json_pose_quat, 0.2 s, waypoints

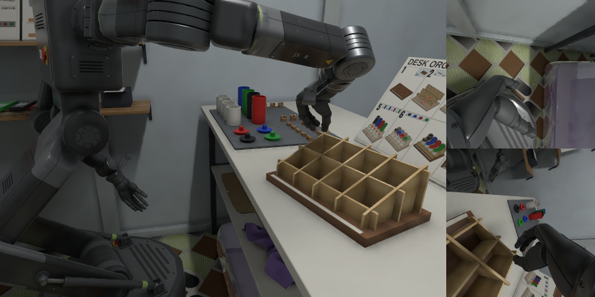R 402 -543 889, 50 4 -87, 1 100 5, 13, tips 15 33 125, 24 60 125, 7 61 125, -10 41 66, -22 39 59. L 218 193 410, 46 -75 -48, -18 -61 77, 96, tips 15 12 123, 21 -106 124, 4 -106 125, -13 -107 122, -28 -104 102. Base. Camera -198 -982 1091, 55 76 -34, 81 -59 -1
{"right": {"position": [0.402, -0.543, 0.889], "rotation": [0.256, 0.009, 0.966, 0.022], "gripper": 0.013, "thumb": [0.015, 0.033, 0.125], "index": [0.024, 0.060, 0.125], "middle": [0.007, 0.061, 0.125], "ring": [-0.010, 0.041, 0.066], "little": [-0.022, 0.039, 0.059]}, "left": {"position": [0.218, 0.193, 0.410], "rotation": [0.440, 0.861, 0.024, 0.255], "gripper": 0.096, "thumb": [0.015, 0.012, 0.123], "index": [0.021, -0.106, 0.124], "middle": [0.004, -0.106, 0.125], "ring": [-0.013, -0.107, 0.122], "little": [-0.028, -0.104, 0.102]}, "base": [0.000, 0.000, 0.000]}

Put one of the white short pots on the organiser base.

{"right": {"position": [0.401, -0.541, 0.890], "thumb": [0.015, 0.032, 0.125], "little": [-0.021, 0.040, 0.059]}, "base": [-0.002, 0.027, 0.012]}
